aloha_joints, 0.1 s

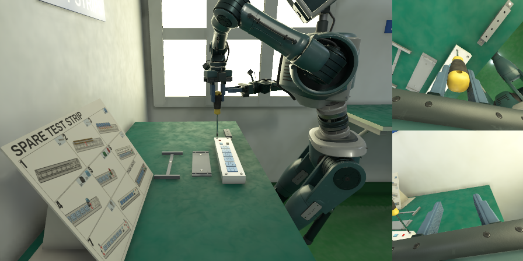R joints -51 55 29 136 -47 3 -77, 397 -295 204, 90 44 -6, 44 -90 -2, 58. L joints 122 10 -116 99 -59 68 21, 400 -7 207, -1 0 -100, -82 -57 1, 32. Torso joints 387. Base. Camera 208 1062 402, 25 -92 -30, -97 -26 0
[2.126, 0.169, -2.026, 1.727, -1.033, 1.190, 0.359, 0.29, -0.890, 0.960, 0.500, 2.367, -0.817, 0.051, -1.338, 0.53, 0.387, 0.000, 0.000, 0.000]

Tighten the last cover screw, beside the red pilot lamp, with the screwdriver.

[2.196, 0.135, -2.104, 1.730, -0.948, 1.121, 0.790, 0.00, -0.893, 0.962, 0.504, 2.369, -0.816, 0.051, -1.337, 0.53, 0.386, 0.000, 0.000, 0.000]
